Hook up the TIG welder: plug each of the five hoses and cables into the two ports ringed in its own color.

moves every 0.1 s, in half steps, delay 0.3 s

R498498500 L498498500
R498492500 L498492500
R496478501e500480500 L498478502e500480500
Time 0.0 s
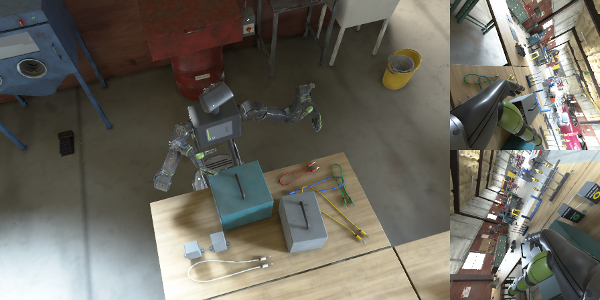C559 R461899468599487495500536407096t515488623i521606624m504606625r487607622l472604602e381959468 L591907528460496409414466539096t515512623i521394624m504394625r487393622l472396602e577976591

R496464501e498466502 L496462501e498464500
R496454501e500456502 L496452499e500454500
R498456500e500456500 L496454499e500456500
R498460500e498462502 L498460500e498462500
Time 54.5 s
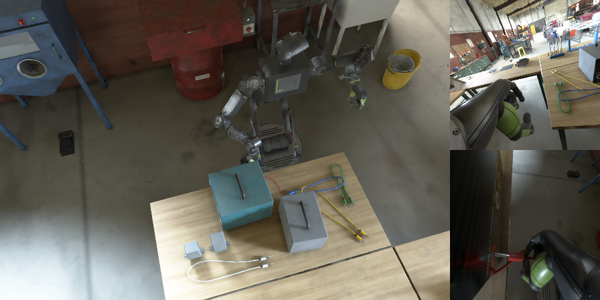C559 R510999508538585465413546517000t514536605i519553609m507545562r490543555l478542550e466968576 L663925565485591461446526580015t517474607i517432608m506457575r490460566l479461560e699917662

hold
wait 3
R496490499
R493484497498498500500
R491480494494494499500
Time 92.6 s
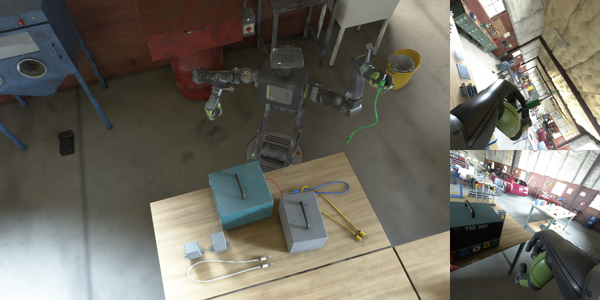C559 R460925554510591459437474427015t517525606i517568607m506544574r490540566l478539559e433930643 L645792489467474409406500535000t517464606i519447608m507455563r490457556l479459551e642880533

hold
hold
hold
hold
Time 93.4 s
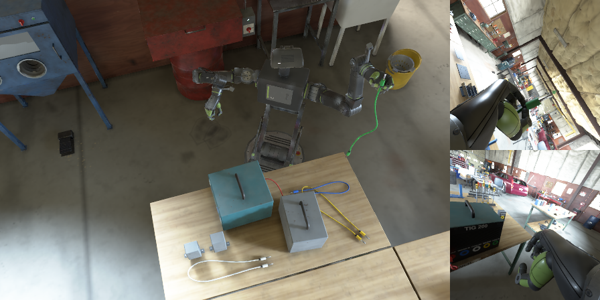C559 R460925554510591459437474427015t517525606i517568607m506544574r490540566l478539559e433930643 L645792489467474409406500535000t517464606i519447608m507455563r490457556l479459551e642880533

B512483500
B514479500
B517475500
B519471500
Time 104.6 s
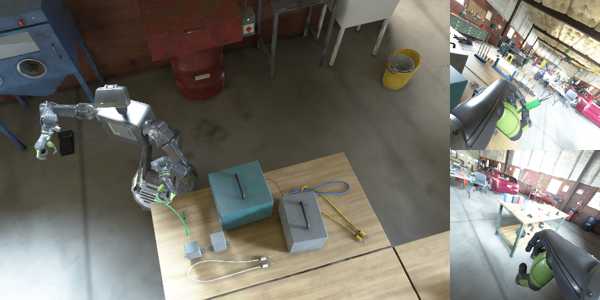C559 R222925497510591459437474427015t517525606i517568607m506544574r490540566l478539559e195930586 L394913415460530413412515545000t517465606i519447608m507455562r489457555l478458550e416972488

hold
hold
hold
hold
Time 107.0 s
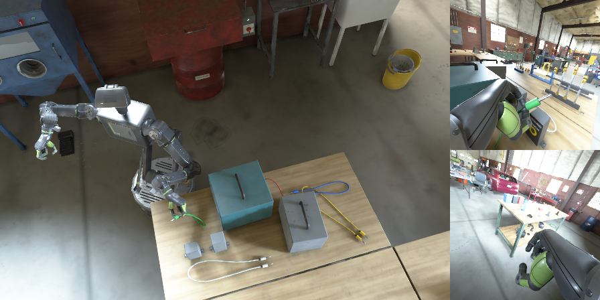C559 R222925497510591459437474427015t517525606i517568607m506544574r490540566l478539559e195930586 L413947409510562422406531512000t517465606i519447608m507455562r489457555l478458551e421974495

L556566527518474493500
L556566527520474492500
L557566523520474493500
L558568519517476495500
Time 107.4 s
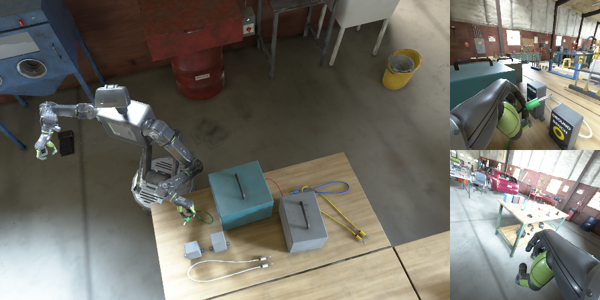C559 R222925497510591459437474427015t517525606i517568607m506544574r490540566l478539559e195930586 L425962414528571435407536498000t517465606i519447608m507455562r489457555l478458551e423976500

L556570515517476495500e500506510
L556572504514478499500e498502502
L558568496512480500500
L549558489510486502500t502490495i502510494
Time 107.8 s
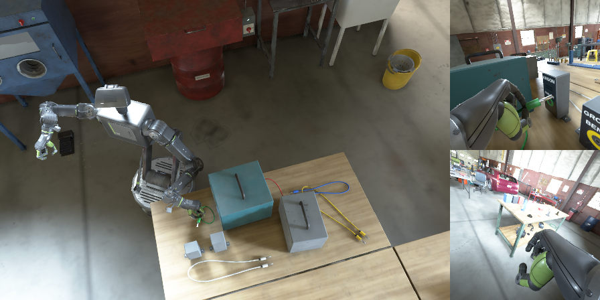C559 R222925497510591459437474427015t517525606i517568607m506544574r490540566l478539559e195930586 L438978419542577452410541486000t517465606i519447608m507455562r489457555l478458551e424978504

L540546483506492501500t502488494i503512493
L528530483502496500500t502486493i503513492
L519518487t502484491i503515490
L509508496t502485492i503514491
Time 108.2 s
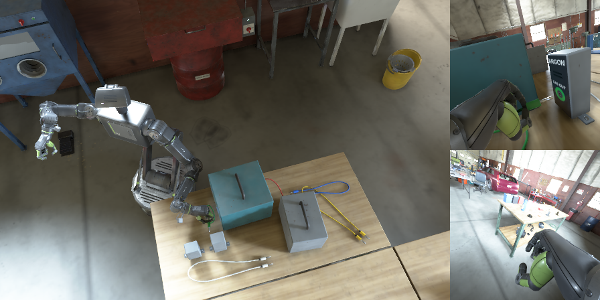C559 R223925497510591459437474427015t517525606i517568607m506544574r490540566l478539559e195930586 L450992417548581465412542478000t517465606i519447608m507455562r489457555l478458551e422979503

L502502500t502490495i502510494
Lt502491496i502509495
hold
hold
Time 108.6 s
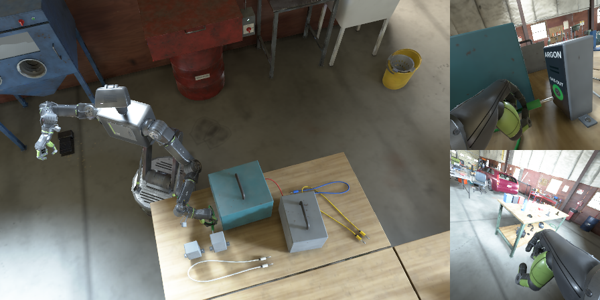C559 R223925497510591459437474427015t517525606i517568607m506544574r490540566l478539559e195930586 L454996415548581466412542477000t517465606i519447608m507455562r489457555l478458551e421979501

hold
L509496496
L518496489
L521496488
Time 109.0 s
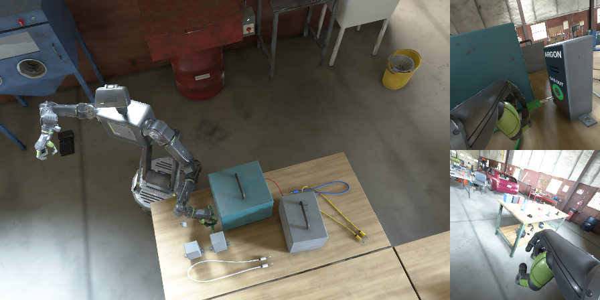C559 R223925497510591459437474427015t517525606i517568607m506544574r490540566l478539559e195930586 L454996415548581466412542477000t517465606i519447608m507455562r489457555l478458551e421979501

L518498489
L511496494
L504496499
hold
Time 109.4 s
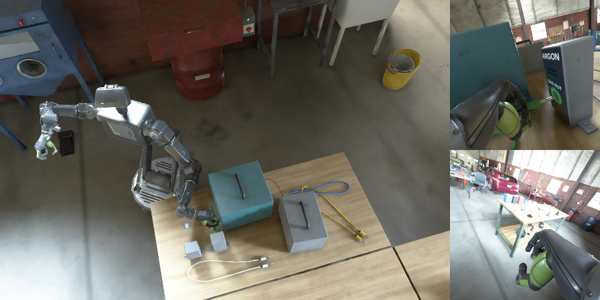C559 R223925497510591459437474427015t517525606i517568607m506544574r490540566l478539559e195930586 L457996413548581466412542477000t517465606i519447608m507455562r489457555l478458551e421978500

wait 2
L500498498
L501500496
L503502496
L506504499
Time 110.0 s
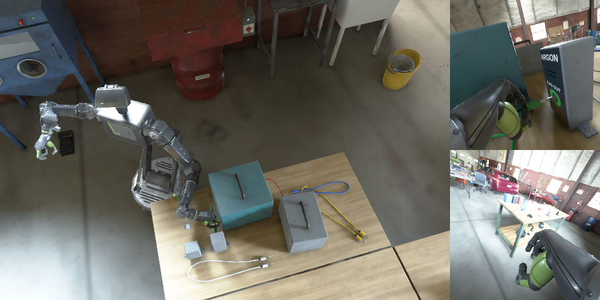C559 R223925497510591459437474427015t517525606i517568607m506544574r490540566l478539559e195930586 L458996412548581466412542477000t517465606i519447608m507455562r489457555l478458551e421977499

L510506500
L514508501t502488494i503511493
L516510499t502487493i503512492m500500501
L519512497t502485492i503514491
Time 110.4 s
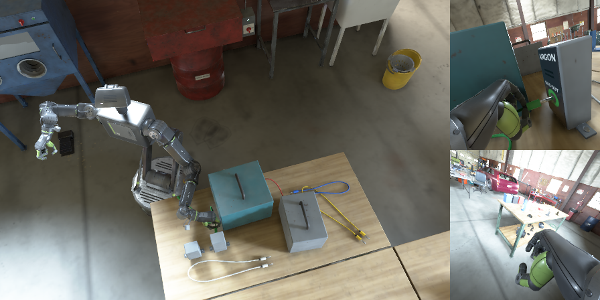C559 R222925497510591459437474427015t517525606i517568607m506544574r490540566l478539559e195930586 L458996411548581466412542477000t517465606i519447608m507455562r489457555l478458551e420977498

Lt503483490i504515489
L517510497t503481489i504517488
L515510495t503480488i504517487
L516510493
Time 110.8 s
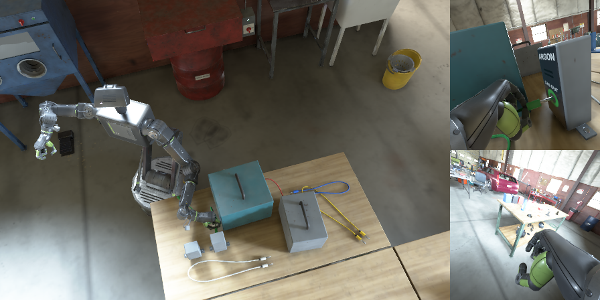C559 R221925497510591459437474427015t517525606i517568607m506544574r490540566l478539559e195930586 L459997410550580465413544477000t517465606i519447608m507455563r489457555l478458551e420977498

hold
hold
hold
hold
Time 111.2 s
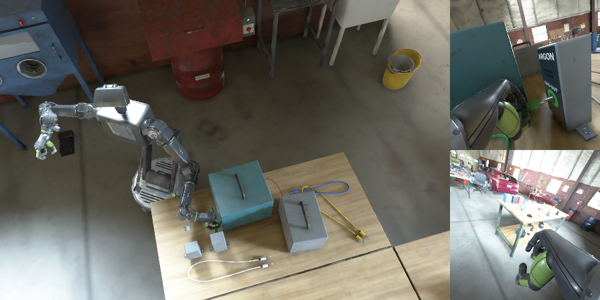C559 R222925497510591459437474427015t517525606i517568607m506544574r490540566l478539559e195930585 L459997410551579466414545476000t517465606i519447608m507455563r489457555l478458551e419977497

hold
L509504506
L503502515
L503502517
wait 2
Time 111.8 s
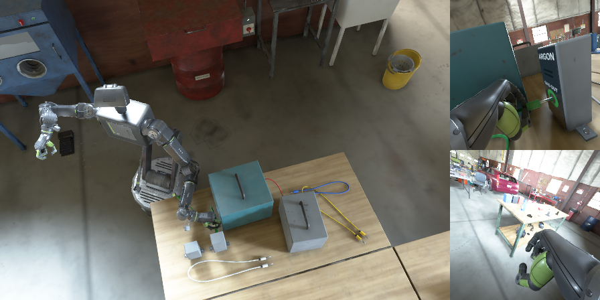C559 R222925497510591459437474427015t517525606i517568607m506544574r490540566l478539559e195931585 L459997411550579465414545476000t517465606i519447608m507455563r489457555l478458551e420977498

hold
L507498507
hold
hold
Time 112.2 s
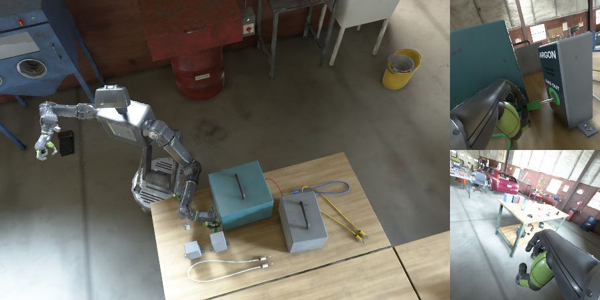C559 R222925497510591459437474427015t517525606i517568607m506544574r490540566l478539559e195930586 L459997412549580466413544478000t517465606i519448608m507455563r489457555l478458551e421978499

L507490505
L509484504e511490498
L512486502
L516490503
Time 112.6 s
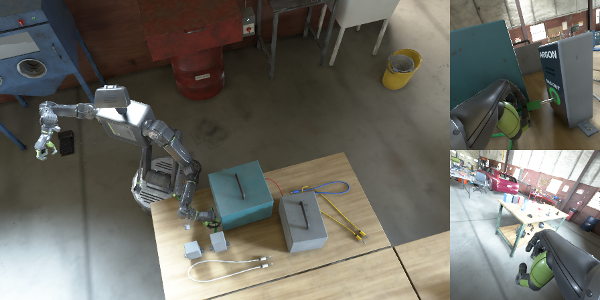C559 R222925497510591459437474427015t517525606i517568607m506544574r490540566l478539559e195930586 L458997412548581466412543478000t517465606i519448608m507455563r489457555l478458551e421978500

L520496504
L522500502
L526504501
L531506500
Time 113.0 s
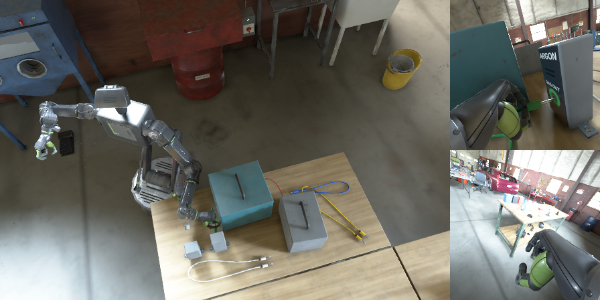C559 R222925497510591459437474427015t517525606i517568607m506544574r490540566l478539559e195930586 L459996411548581466413543478000t517465606i519448608m507455563r489457555l478458551e422977499

L531506498
L529506495
L530506493
L530504493
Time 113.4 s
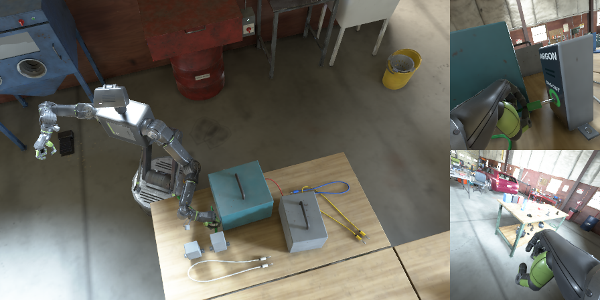C559 R221925498510591459437474427015t517525606i517568607m506544574r490540566l478539559e195930586 L459996411550579465414545477000t517465606i519449608m507455563r489457555l478458551e421977499

L530504493
hold
hold
hold
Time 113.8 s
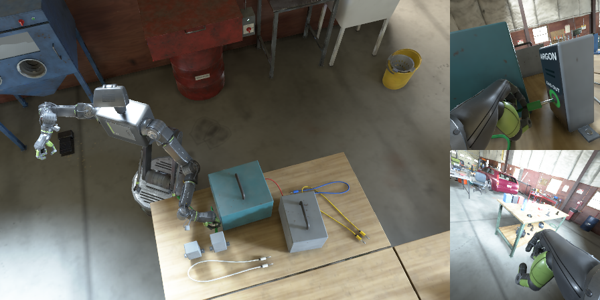C559 R221925498510591459437474427015t517525606i517568607m506544574r490540566l478539559e194931585 L459996411552578466414546475000t517465606i519449608m507455563r489457555l478458551e420977498

hold
L523500506
L517498515
L517498517
hold
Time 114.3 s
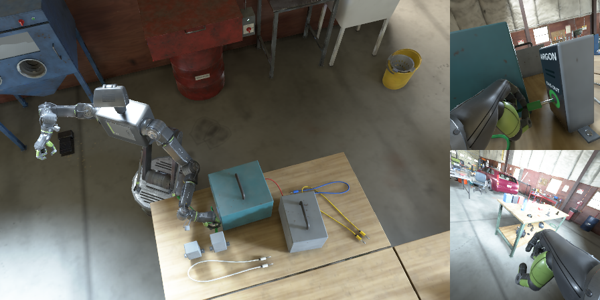C559 R221925497510591459437474427015t517525606i517568607m506544574r490540566l478539559e195931584 L459996411552578465415546475000t517465606i519449608m507455563r489457555l478458551e420977498

hold
L518496512
hold
hold
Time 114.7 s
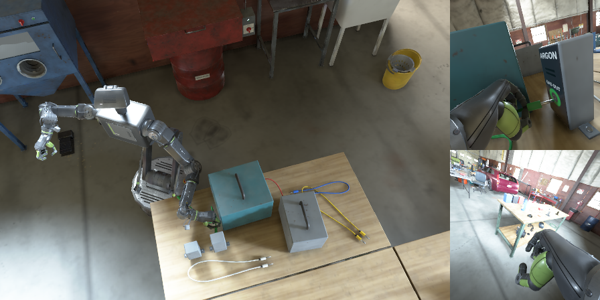C559 R222925496510591459437474427015t517525606i517568607m506544574r490540566l478539559e195930586 L459997412550580466413545478000t517465606i519449608m507455563r489457555l478458551e422977500

L519488510i504517486
L519482508
L523484506
L525490507t503478488
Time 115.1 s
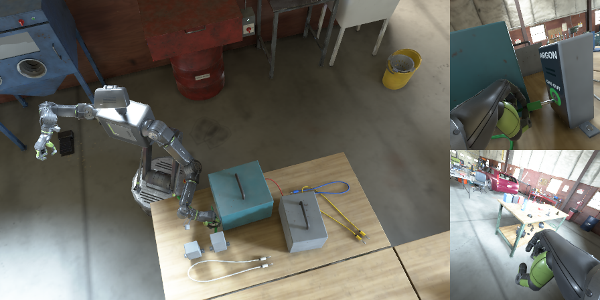C559 R222925497510591459437474427015t517525606i517568607m506544574r490540566l478539559e195930586 L459997412549580466413544479000t517465606i519449609m507455563r489457555l478458551e422977500

L529494505
L533496506
L536500505
L538504503t504476487i504517485
